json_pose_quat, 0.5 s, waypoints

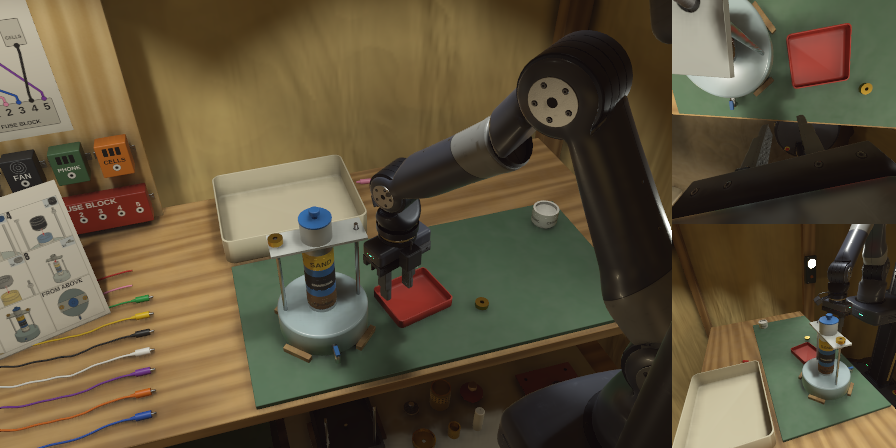R 427 243 974, 0 -1 -100, 36 -93 1, 38. Base. Camera -299 498 1761, 75 -16 -64, -24 -97 -5
{"arm": {"position": [0.427, 0.243, 0.974], "rotation": [0.004, 0.983, 0.184, 0.002], "gripper": 0.038}, "base": [0.000, 0.000, 0.000]}

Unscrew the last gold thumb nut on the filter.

{"arm": {"position": [0.430, 0.382, 1.059], "rotation": [0.000, 0.998, -0.055, -0.002]}}
